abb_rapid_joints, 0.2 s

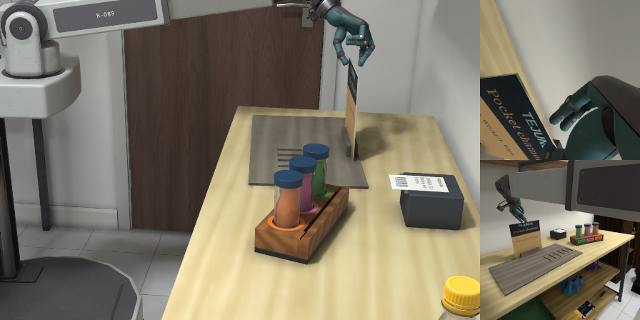R joints -4 98 246 -35 -62 0, 878 -54 240, 0 -57 -82, 100 -2 2, 25, tips 15 27 122, 24 66 123, 6 68 123, -9 31 78, -18 32 70. Torso joints 609. Base. Camera 605 -1795 668, 0 93 -38, 100 1 2
MoveAbsJ [-4.0,98.1,245.6,-35.5,-61.8,0.3], vmax, fine, tool0;
g_MoveTo 24.9;
Set_thumb [15.4,27.1,121.5];
Set_index [23.7,66.2,123.2];
Set_middle [6.0,67.8,122.6];
Set_ring [-9.0,31.3,78.3];
Set_little [-18.1,31.9,70.2];
Set_torso [608.8];
Set_base [0.0,0.0,0.0];

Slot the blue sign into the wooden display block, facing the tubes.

MoveAbsJ [-3.6,96.3,243.2,-35.8,-60.0,1.1], vmax, fine, tool0;
g_MoveTo 18.0;
Set_thumb [15.4,30.0,121.5];
Set_index [23.7,60.2,122.3];
Set_middle [6.0,63.9,122.6];
Set_ring [-9.2,31.2,77.7];
Set_little [-17.2,32.2,70.4];
Set_base [-0.1,0.0,0.0];
